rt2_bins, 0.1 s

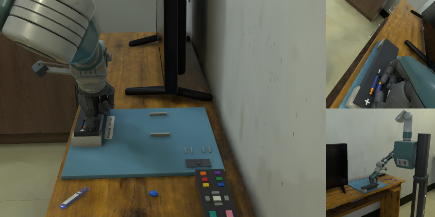R 392 -25 41, -1 0 -100, 25 97 -1, 7, tips 17 31 106, 18 63 107, 6 43 74, -10 40 66, -22 39 60. Base. Camera 253 -1047 516, 27 88 -39, 95 -30 -1

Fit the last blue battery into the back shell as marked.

0 128 128 125 128 128 128 236 128 128 128 128 128 128 128 128 128 128 128 128 128 128 128 128 128 128
